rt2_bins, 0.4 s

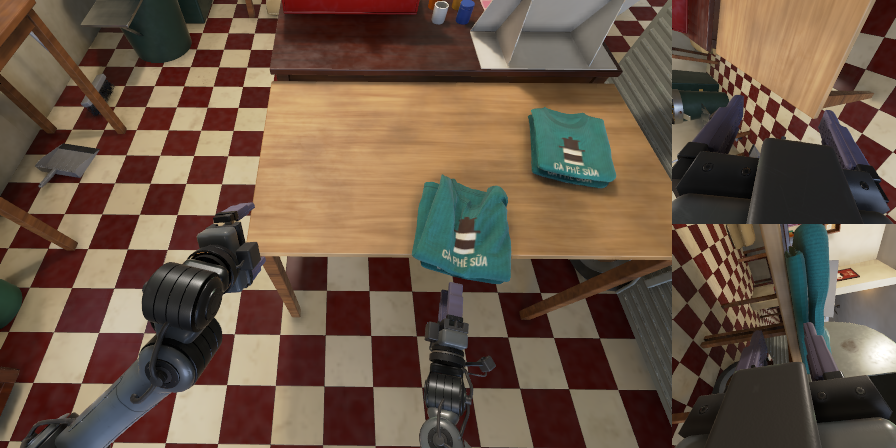R 448 -236 764, 99 -14 0, 0 0 100, 46. L 461 179 957, 73 -6 -69, -68 -18 -71, 92. Base. Head 5 62. Camera 224 5 1471, 47 4 -88, 8 -100 0

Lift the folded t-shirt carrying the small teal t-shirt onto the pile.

0 138 126 128 128 128 128 130 128 128 128 128 128 128 4 128 128 128 128 128
